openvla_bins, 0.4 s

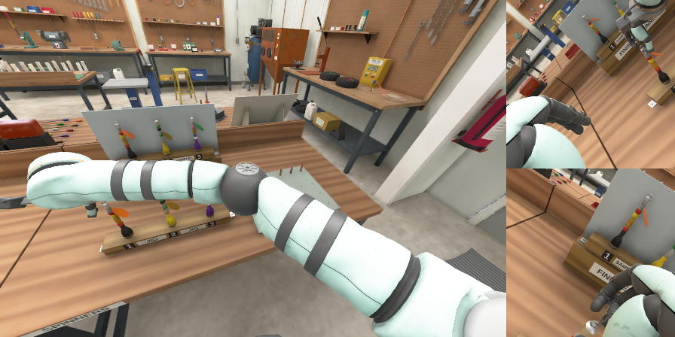R -394 95 432, -31 78 54, -29 -62 73, 17, tips 14 19 91, 14 60 92, 6 36 62. L -468 161 130, -5 77 63, 34 61 -72, 81, tips 13 10 103, 18 -89 104, 3 -90 105. Base. Head -20 32. Camera 549, 5 -77 -63

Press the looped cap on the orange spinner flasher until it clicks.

126 134 128 133 118 103 54 128 128 128 128 128 128 128 128 128 128 128 128 128 128 128 255 128 128 128 128 128 128 128 128 128 128 128 128 128 128
